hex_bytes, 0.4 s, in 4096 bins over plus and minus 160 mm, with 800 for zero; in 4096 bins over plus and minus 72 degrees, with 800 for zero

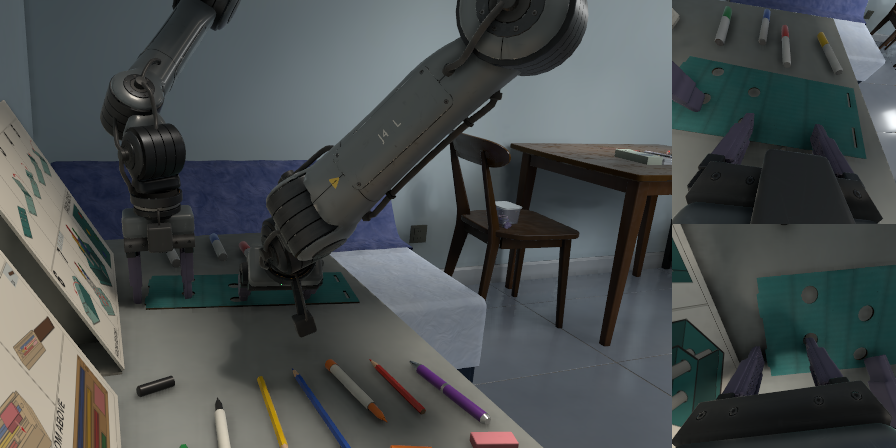R -234 347 844, 2 100 8, 95 -4 31, 60. L -70 341 856, -18 62 76, 98 0 22, 82. Base. Camera 362, 2 26 96, 100 -6 0

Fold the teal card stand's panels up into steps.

8128217FB8008008005C97F380080680080080020B800800800
